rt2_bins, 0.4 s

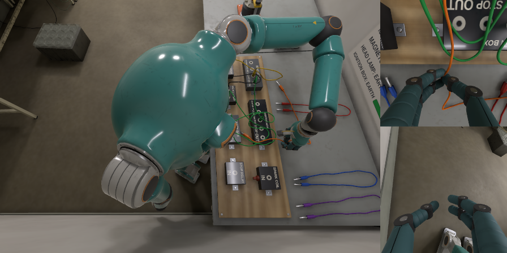R -128 -315 360, -67 7 -74, -38 82 43, 17, tips 0 -18 145, 12 16 146, -12 16 146. L 399 170 832, 0 0 -100, -46 89 0, 0, tips 0 5 146, 12 -4 147, -12 -5 147. Base. Camera 193 -199 1580, -22 29 -93, 86 50 -5

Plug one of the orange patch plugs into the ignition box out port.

0 128 128 128 128 128 128 221 128 128 128 128 128 128 128 128 128 127 127 133 128 128 128 255 128 128 128 128 128 128 128 128 128 128 128 128
